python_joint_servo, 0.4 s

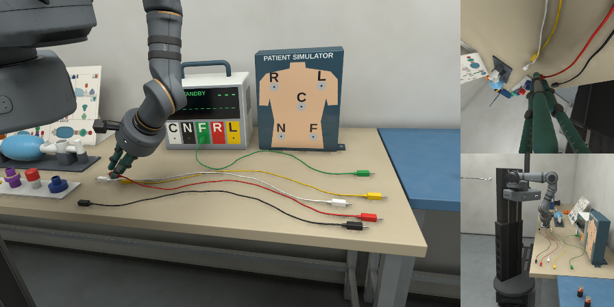R joints 56 -99 79 120 -46 -60 81, 215 213 64, -37 60 -71, 38 -60 -70, 15. Torso joints 909. Base. Camera 128 -581 432, 43 79 -43, 86 -51 -8
arm.servo_j([0.970, -1.723, 1.385, 2.103, -0.797, -1.052, 1.409])
arm.gripper.move(0.015)
torso.move(0.909)
base.move(0.000, 0.000, 0.000)

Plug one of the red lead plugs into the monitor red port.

arm.servo_j([1.059, -1.733, 1.298, 2.140, -0.640, -1.018, 1.472])
arm.gripper.move(0.000)
